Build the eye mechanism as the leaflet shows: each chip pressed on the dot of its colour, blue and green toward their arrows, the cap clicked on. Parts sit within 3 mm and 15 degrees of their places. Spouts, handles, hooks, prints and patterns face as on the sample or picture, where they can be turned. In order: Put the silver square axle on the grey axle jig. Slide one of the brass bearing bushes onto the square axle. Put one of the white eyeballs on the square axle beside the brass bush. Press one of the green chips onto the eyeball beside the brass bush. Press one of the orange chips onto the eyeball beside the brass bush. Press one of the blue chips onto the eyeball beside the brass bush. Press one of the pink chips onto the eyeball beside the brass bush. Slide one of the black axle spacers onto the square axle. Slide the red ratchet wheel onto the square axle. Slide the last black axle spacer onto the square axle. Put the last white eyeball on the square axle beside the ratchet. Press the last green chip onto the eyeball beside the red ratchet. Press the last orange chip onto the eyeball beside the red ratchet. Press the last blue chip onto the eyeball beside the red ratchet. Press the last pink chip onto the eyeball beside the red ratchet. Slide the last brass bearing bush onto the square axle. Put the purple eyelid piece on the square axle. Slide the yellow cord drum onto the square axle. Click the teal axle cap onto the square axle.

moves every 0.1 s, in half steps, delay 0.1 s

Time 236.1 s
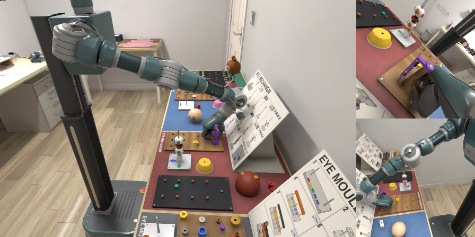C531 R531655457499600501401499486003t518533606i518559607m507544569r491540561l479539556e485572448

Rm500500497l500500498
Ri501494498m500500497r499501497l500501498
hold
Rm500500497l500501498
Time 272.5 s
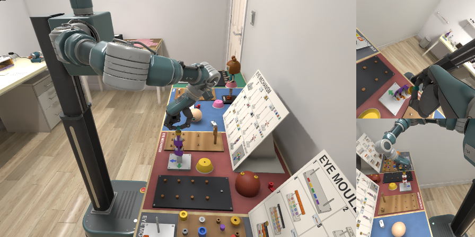C531 R494615419500600499401500486004t518534606i518559607m506545563r490543556l478542551e467538372

R498502503t501513494i503487493m500499501r500500501l501499501
R499504502502500501500t502520489i504481488
R499506502t502520488i501481487r500500499
R499506502t504521488i498481487m500501499l500501499
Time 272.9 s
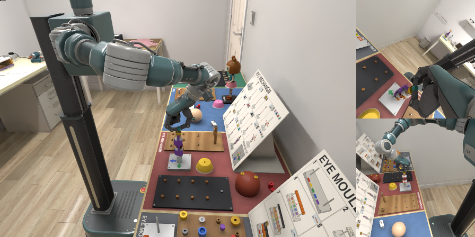C531 R494615419499600500401499486002t516534606i522558608m506544564r490543557l479541552e468539372

R498506503t505521487i502479486
R498504503
hold
R499502502
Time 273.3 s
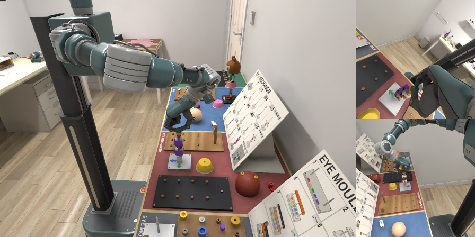C531 R494616419499600500401499486003t518534607i519558609m506545563r490543556l478542551e468539372

hold
R499498502
hold
hold
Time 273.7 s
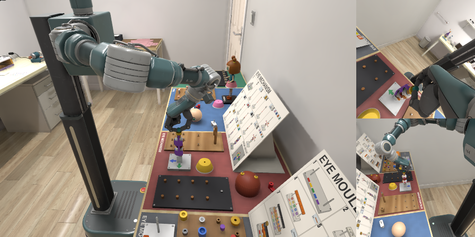C531 R494616419499600500401499486003t518534607i519558609m506545563r490543556l478542551e468539372

R498500503
hold
hold
R499504502499500502500
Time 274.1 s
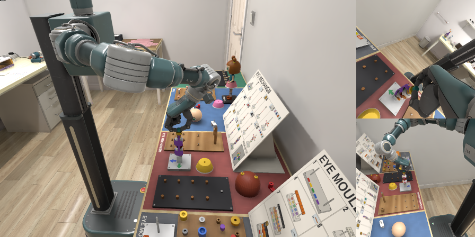C531 R494616419499600500401499486003t518534607i519558609m506545563r490543556l478542551e468539372

R499506502
R498510503
R499512502
R499514502
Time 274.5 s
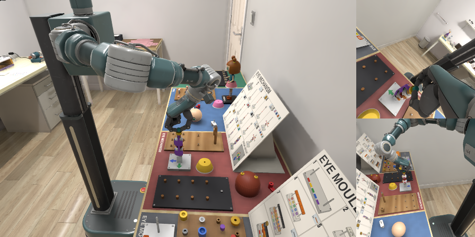C531 R494617419499600500401499486003t518534606i519559608m506545563r490543556l478542551e468540372

R497516500
R497516500
hold
R499510502
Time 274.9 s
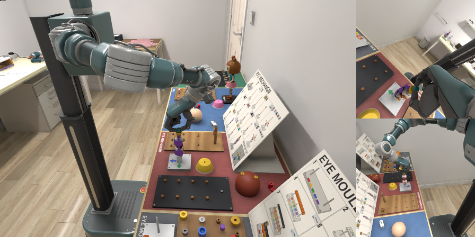C531 R494617419499600500401499486003t518534606i519559608m506545563r490543556l478542551e468540372

R497504500
R497504500
R497504500
hold
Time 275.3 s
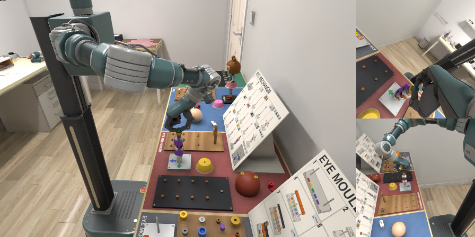C531 R494617419499600500401499486003t518534606i519558608m506545563r490543556l478542551e468540372

hold
R499502502t501512494i502489494
R499500502t500500499i500499500
Rt500499500i500501500
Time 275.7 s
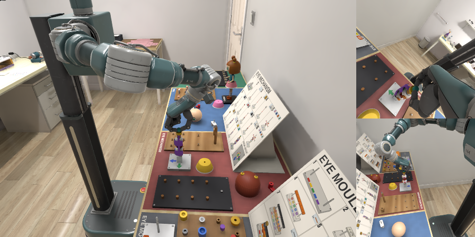C531 R495617419498600500401498486003t518533606i520558608m506545563r490543556l478542551e468540372

R496496502t500498500i499502500
R493486502t500497501i499502500
R493476502498500499500t500496501i499503500
R496480502t500496500i500503500
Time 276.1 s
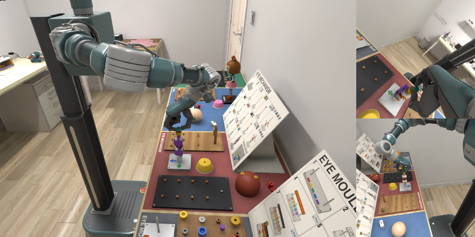C531 R494614419499600499401499486009t518529607i518562609m506545563r490543556l478542551e467539372

Rt500499499i500504499m500499505r500500503l501498502
Rm500498507r500499504l500499503
Rm500498507r500498507l501498506
Rt500503500i500497500m500500507r500498508l501499507
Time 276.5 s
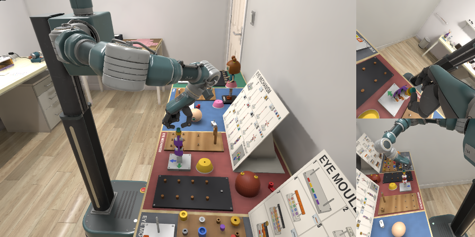C531 R494613419499600499401499486010t518529606i518565608m506543569r490541560l478540554e467538371

R496498502t500505500i500495500
hold
R499498502501500498500i500495500m500500501
R499500502i500495500
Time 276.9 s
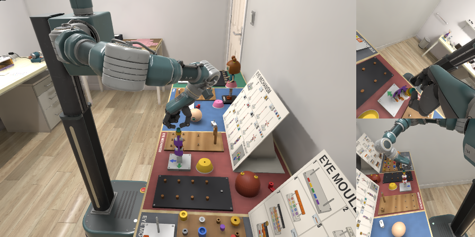C531 R494613419499600500401499486003t518534606i518559608m506544574r490540566l479539560e467538371

Rt500502500i501495500
Rt500502500i501495500
R498500503t500503500i501495500
Rt500503500i500496500
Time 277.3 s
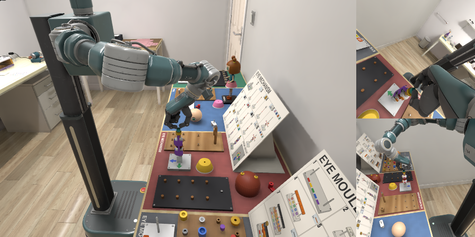C531 R494613419499600500401499486000t518536606i519553608m506544574r490540566l479539560e467538371

Rt500503500
R498500503t500503500
R498502503t500504500
R499506502t499504500
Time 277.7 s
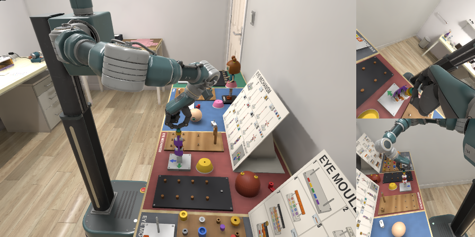C531 R494614419499600500401499486000t518539607i519552608m506544574r490540566l479539560e467538371

R499508502t500501499i501497499
R499510502t500502498i500497498m500500498r500500497l500500498
R499516502t501509494i502490494m500500497
R499520502t502517490i503485490m500500497r500500497l500500497
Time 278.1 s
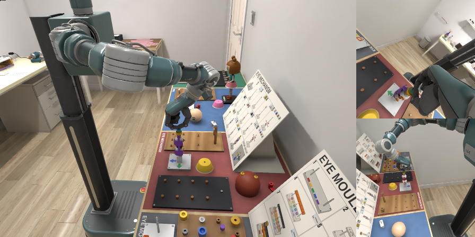C531 R494615419500600500401500486000t517540605i520551606m506544572r490540564l479540558e467539371

R497524500t503520487i504482487m500500497r500500497
R497526500i504482488m500500497r500500497l501501498
R498526499t503519488m500500497r500500497l501501498
Rm500500497r500500497l501501498
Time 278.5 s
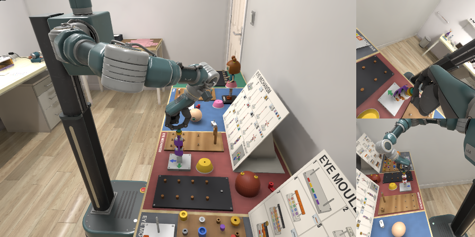C531 R494615419500600500401500486000t517540604i520551605m506544569r490540561l479540555e467539371

Rm500500497l500500498
Rm500500497r500501497l500500498
Rm500500497l500500498
Rl500501498
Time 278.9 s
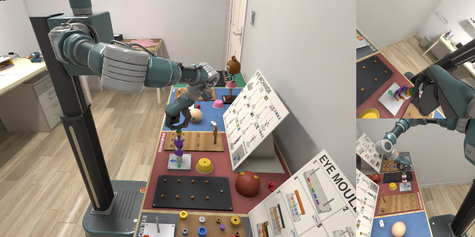C531 R494615419500600500401500486000t517540604i520551605m507544565r490541558l479541553e467540371

R497516500m500501498r500501499
R497508500l500501499
R499498502r500501499e503494502
R499490502r499501499
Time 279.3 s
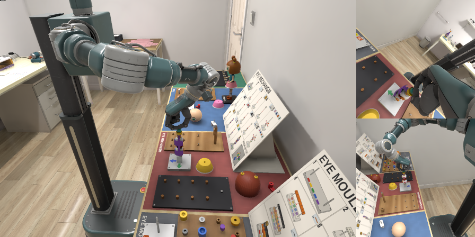C531 R494615419500600500401500486000t517540605i520550606m507545563r490542557l478542551e467539371

R496488502r499501499
Rt503520486i504483486r500501499
hold
Rr500501500
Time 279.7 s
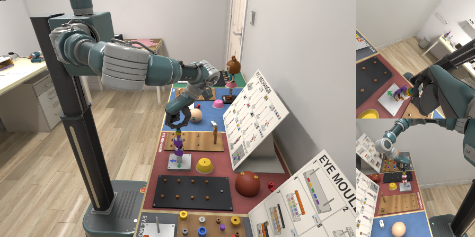C531 R494613419500600500401499486000t517540606i520550607m507545563r490543556l478542551e467538371

R499496502
R495472504t502511496i502492496m500500502r500499502l500499501
R488442503t498490507i498515507m500500504r500498506l501498503
R479418504500498500500t497474510i496527509m500498508r500499506l501498507
R474410505t496471508i496532507m500499509r500499504l500499504e478462483
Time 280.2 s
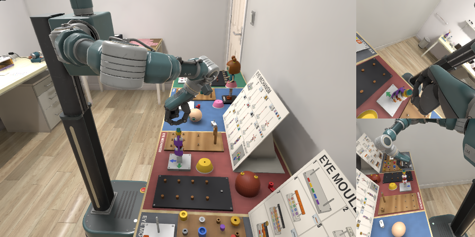C531 R492605419500600500401500486000t516537610i518557611m507544566r490541560l478540553e464534369

R474424505t498482503r500500502e483464490
R479444504t499490500r500500502l500500502
R488472503r500500502
Rr500500502
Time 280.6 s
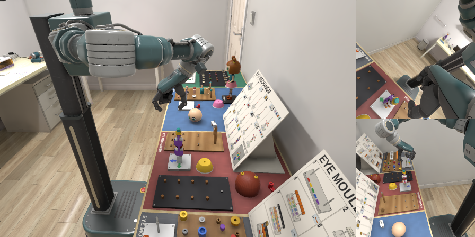C531 R488591419500600500401500485038t513510616i515584616m507544574r490541564l478539558e461528367

Rt501499500r500500502l501500501
Rr500499501
Rt501500500r500499501
Rl500500501
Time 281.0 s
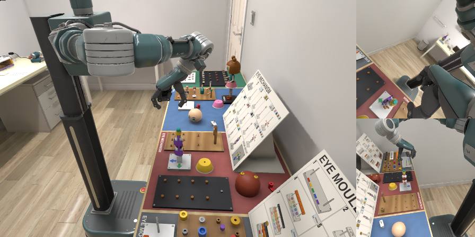C531 R488591419499600500401499485039t514509616i515584616m507544574r490541565l479539559e461528367

hold
hold
hold
hold
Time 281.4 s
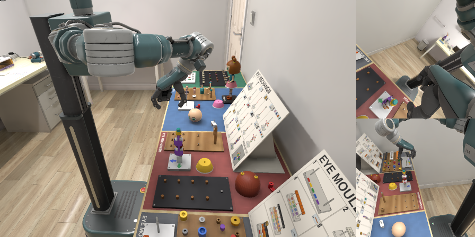C531 R488591419499600500401499485039t515509616i515584616m507544574r490540566l479539560e461529367

hold
hold
hold
hold
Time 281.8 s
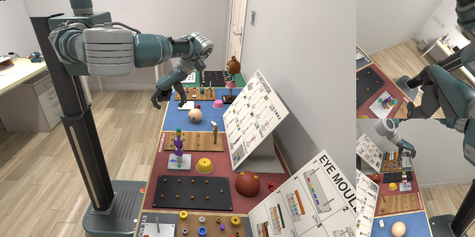C531 R488591419499600500401499485039t515509616i515584616m507544574r490540566l479539560e461529367

done
